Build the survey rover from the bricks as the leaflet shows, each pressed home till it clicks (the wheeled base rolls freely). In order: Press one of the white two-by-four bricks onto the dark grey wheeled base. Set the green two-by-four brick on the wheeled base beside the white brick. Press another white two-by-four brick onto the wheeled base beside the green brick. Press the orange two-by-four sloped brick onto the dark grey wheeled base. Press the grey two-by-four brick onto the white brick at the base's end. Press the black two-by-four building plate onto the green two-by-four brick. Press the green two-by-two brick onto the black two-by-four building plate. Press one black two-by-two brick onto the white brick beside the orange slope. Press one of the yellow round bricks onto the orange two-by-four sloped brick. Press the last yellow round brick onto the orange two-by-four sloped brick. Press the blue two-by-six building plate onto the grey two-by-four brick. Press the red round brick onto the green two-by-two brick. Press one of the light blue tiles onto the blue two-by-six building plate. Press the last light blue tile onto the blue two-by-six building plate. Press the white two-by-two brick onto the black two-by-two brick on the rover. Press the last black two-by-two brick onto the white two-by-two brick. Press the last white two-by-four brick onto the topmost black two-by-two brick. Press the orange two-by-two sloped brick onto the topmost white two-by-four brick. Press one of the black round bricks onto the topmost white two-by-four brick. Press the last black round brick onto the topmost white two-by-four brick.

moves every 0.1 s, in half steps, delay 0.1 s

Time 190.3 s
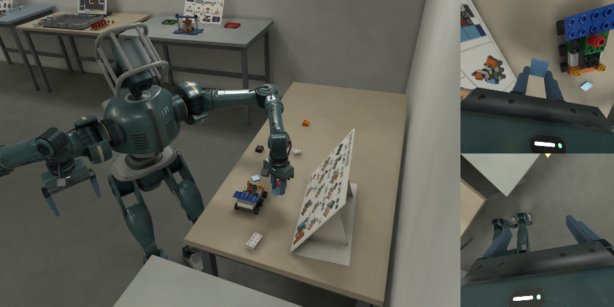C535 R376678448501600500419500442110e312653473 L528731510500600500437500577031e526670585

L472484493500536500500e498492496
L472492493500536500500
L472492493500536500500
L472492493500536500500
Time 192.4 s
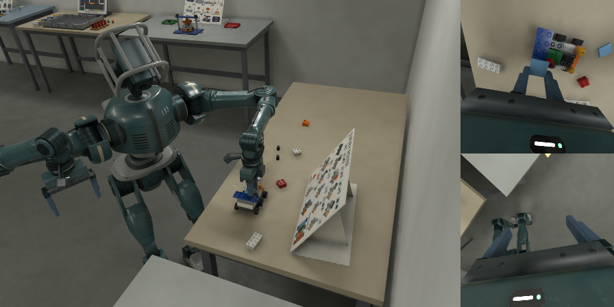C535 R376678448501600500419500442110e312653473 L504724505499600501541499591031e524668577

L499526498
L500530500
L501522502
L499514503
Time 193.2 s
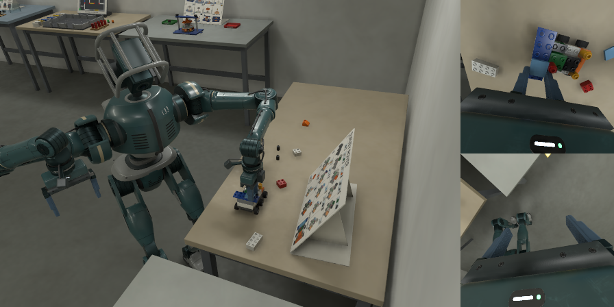C535 R376678448501600500419500442110e312653473 L504731505499600501541499591031e524670577

L500504500
L500504500
hold
hold
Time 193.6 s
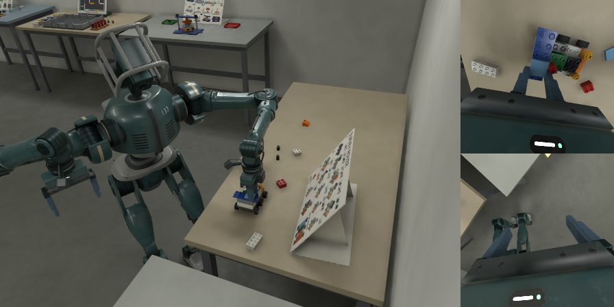C535 R376678448501600500419500442110e312653473 L504731505499600501541500591031e524671577

hold
L500508500499500498500
L500512500
L501516502499500498500
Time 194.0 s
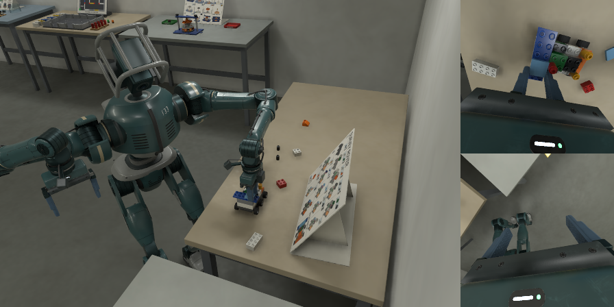C535 R376678448501600500419500442110e312653473 L504731505500600500541500591031e524671577

L501520502499500498500
L501518502
hold
L501510502
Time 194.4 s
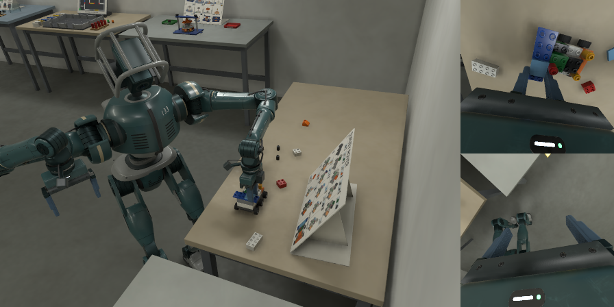C535 R376678448501600500419500442110e312653473 L504732505501600499541500591031e524671577

L501506502501500502500
L501504502
L501502502
hold
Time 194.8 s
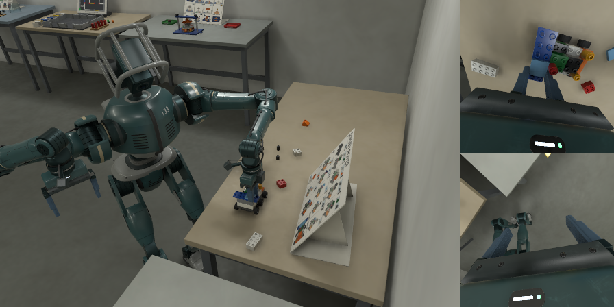C535 R376678448501600500419500442110e312653473 L504732505500600500541500591031e524671577

hold
hold
L500500500501500502510
L500500500501500502506
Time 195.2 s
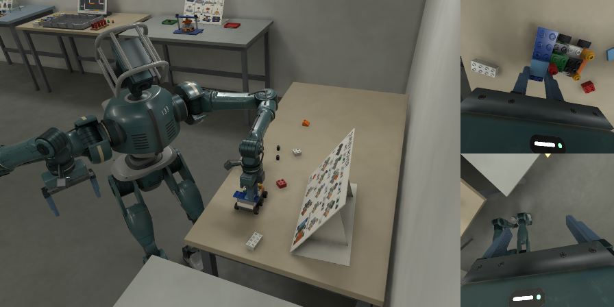C535 R376678448501600500419500442110e312653473 L504732505500600500541500591031e525671577

hold
hold
L500494500
L500480500
L500456500500498500500e497476499
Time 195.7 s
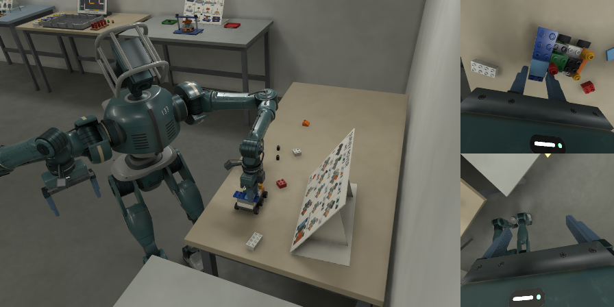C535 R376678448501600500419500442110e312653473 L504732505500600500541500591037e525671577

L500428504e496464502
L500430522500490500500e501466521
L502458555500476500500
L504492578500466500510
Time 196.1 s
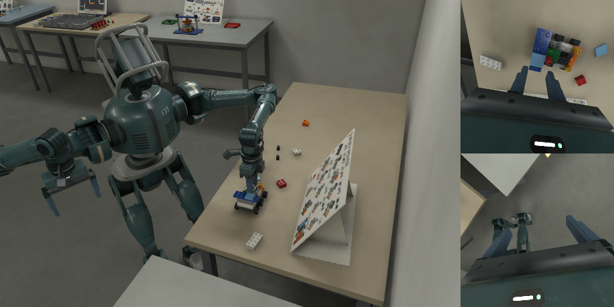C535 R376678448501600500419500442110e312653473 L504719507500600500538500592037e524665580

L506510586500464500500
L506520586501464502500
L506524586503462501500
L504524587503462501500
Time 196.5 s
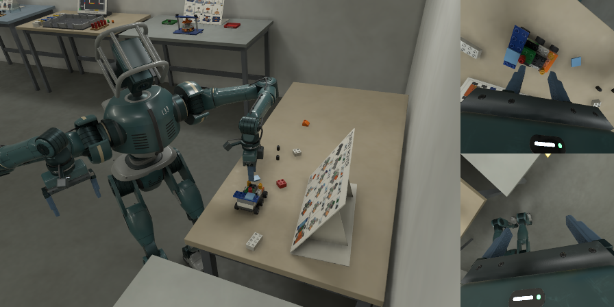C535 R376678448501600500419501442110e312653473 L505720524500600499514501599047e527667596

L504524587500464500500
L503524585500464500500
L503524585501464502500
L504532573501468502500
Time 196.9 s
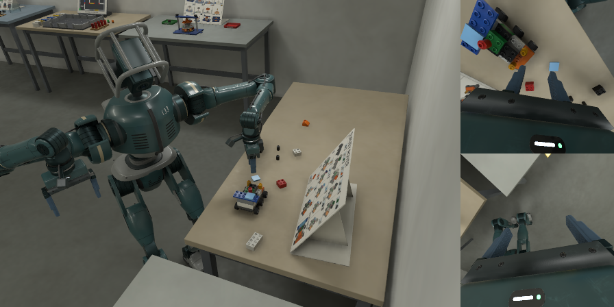C535 R376678448501600500419501442110e312653473 L506725542500600499486501599047e525671615

L503550556502476499500
L503564534502486499500
L500572513
L499564503
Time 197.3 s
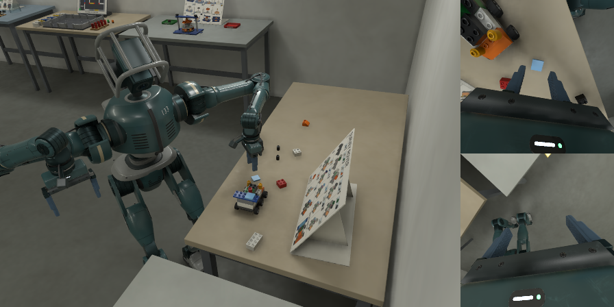C535 R376678448501600500419501442110e312653473 L507735555500600500468500595047e522675628

L500548500500500500500
L500530500
L500512500
hold
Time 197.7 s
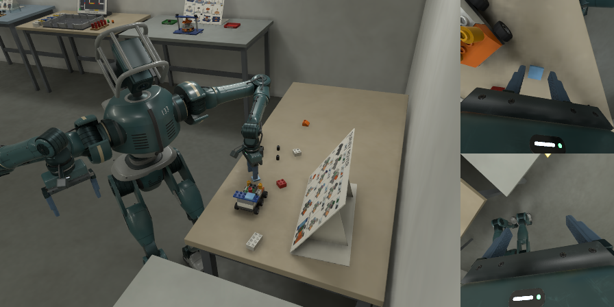C535 R376678448501600500419500442110e312653473 L507746555500600500468500595047e522677627

hold
L503508501
L504518500
L504524500
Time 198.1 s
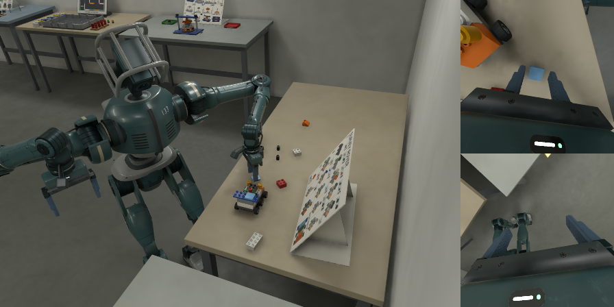C535 R376678448501600500419500442110e312653473 L507747555500600500468500595047e522678627

L503522501
L502516499
L502510499
hold
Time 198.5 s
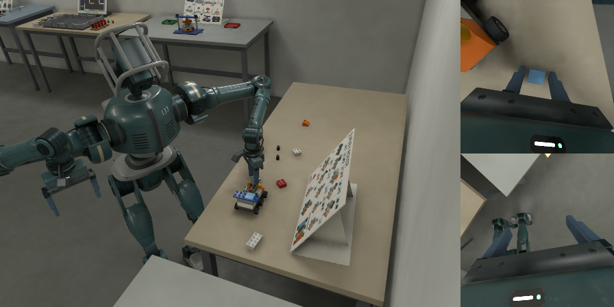C535 R376678448501600500419500442110e312653473 L508751555500600500468500595047e522678627

L500502500
L500502500500500500460
L500502500500500500460
L500502500500500500460
L500502500500500500465
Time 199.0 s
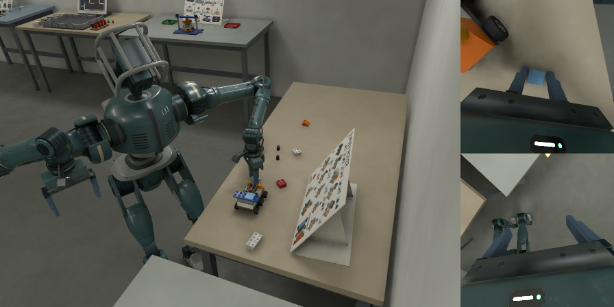C535 R376678448501600500419500442110e312653473 L508751555500600500468500595040e522678626

L500502500
hold
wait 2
L500490500
L499474498
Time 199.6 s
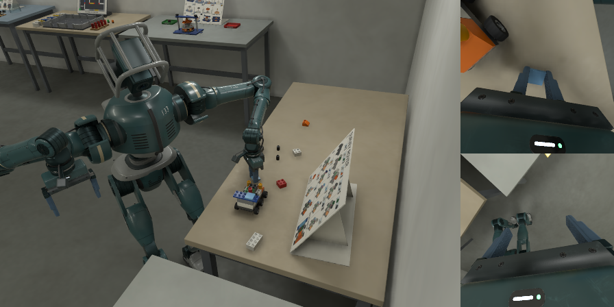C535 R376678448501600500419500442110e312653473 L508751555500600500468500595031e522679626

L498446496
Re502500499 L498426492500504500500e499480503
L491424471500514500500e508472476
L482436449500524500500e519476447
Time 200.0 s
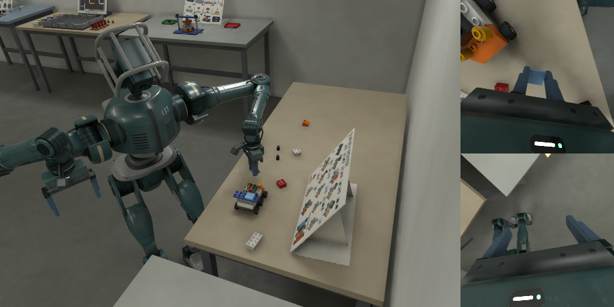C535 R376678448501600500419500442110e312653473 L507739554500600500470500595031e522676627

L477454433500532500500e521478423
L475468430500534500500
L474472428500536500500
L474472428500536500500
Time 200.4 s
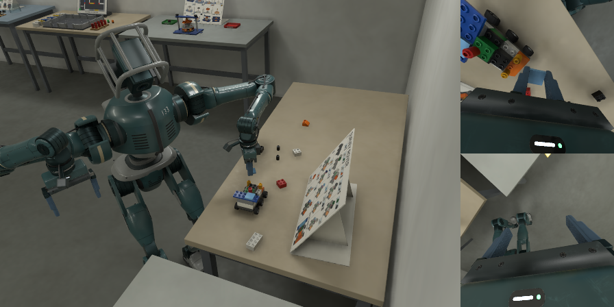C535 R376678448501600500419500442110e312653473 L503730542500600500489500599031e526671613

L475472425500534500500
L476472427500534500500
L476472427498534501500
L477476429498534501500
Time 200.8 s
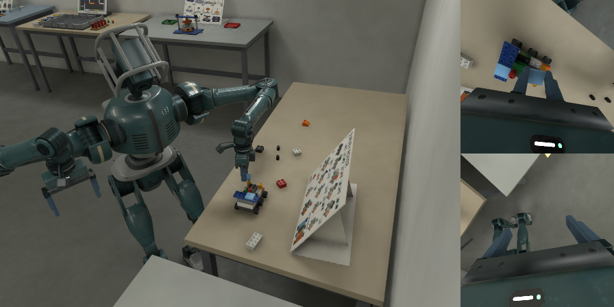C535 R376678448501600500419500442110e312653473 L497724524500600501518499598031e527668595

L477490433500532500500
L480504443500528500500e487492440
L487518464499518498500
L495524485497508499500
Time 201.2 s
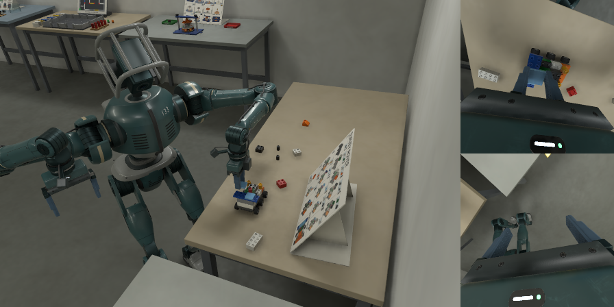C535 R376678448501600500419500442110e312653473 L493722511500600501539499592031e525666580

L498518496
hold
hold
L501512502
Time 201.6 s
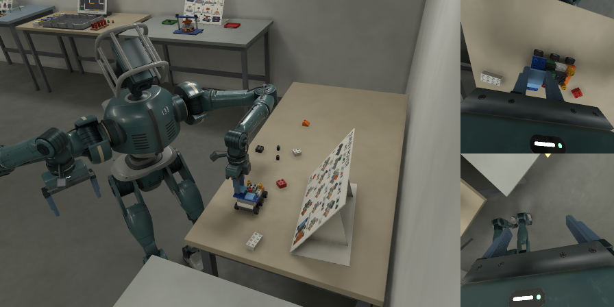C535 R376678448501600500419500442110e312653473 L492725510500600500541500591031e524667578

L499522503
L501526502
L502522499
L502514499
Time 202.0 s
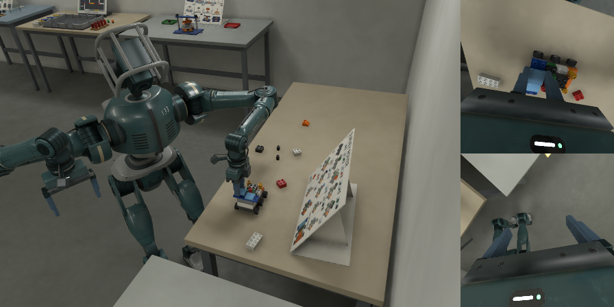C535 R376678448501600500419500442110e312653473 L492729511500600500541500591031e524668578

L500508500
hold
L500504500
L500504500
